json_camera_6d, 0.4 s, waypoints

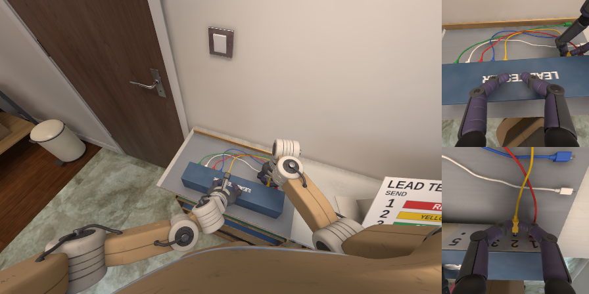R 194 149 727, 0 59 81, 94 27 -20, 5, tips 0 -11 145, 0 11 145. L 31 140 677, 27 -14 95, 93 29 -22, 19, tips 0 18 146, 0 -18 146. Base. Camera 738, 0 -59 -81
{"right": {"position": [0.194, 0.149, 0.727], "rotation": [0.337, -0.761, 0.554, 0.941, 0.272, -0.200], "gripper": 0.005, "thumb": [0.000, -0.011, 0.145], "index": [0.000, 0.011, 0.145]}, "left": {"position": [0.031, 0.140, 0.677], "rotation": [0.249, -0.945, -0.213, 0.930, 0.295, -0.219], "gripper": 0.019, "thumb": [0.000, 0.018, 0.146], "index": [0.000, -0.018, 0.146]}, "base": [0.000, 0.000, 0.000]}

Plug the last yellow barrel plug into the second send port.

{"right": {"position": [0.192, 0.154, 0.723], "rotation": [0.338, -0.761, 0.554, 0.941, 0.272, -0.200], "gripper": 0.000, "thumb": [0.000, 0.012, 0.132], "index": [0.000, -0.023, 0.123]}, "left": {"position": [0.029, 0.148, 0.685], "rotation": [0.263, -0.944, -0.198, 0.929, 0.304, -0.213], "gripper": 0.035, "thumb": [0.000, 0.025, 0.148], "index": [0.000, -0.026, 0.149]}, "base": [0.000, 0.000, 0.000]}
